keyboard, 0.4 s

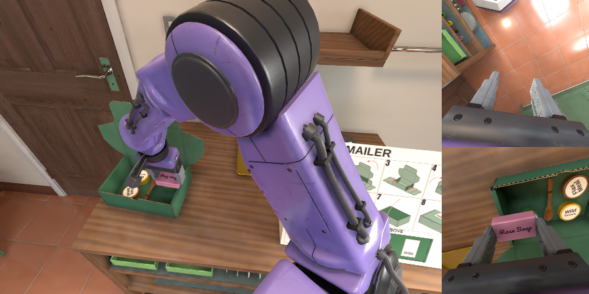R -151 480 398, 5 98 21, -98 0 21, 69. L -481 408 15, 0 100 0, -72 0 -69, 56. Base. Head -44 43. Camera 607, 0 68 74, 100 0 0

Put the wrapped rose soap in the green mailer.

R> a24 f71 w1 x10
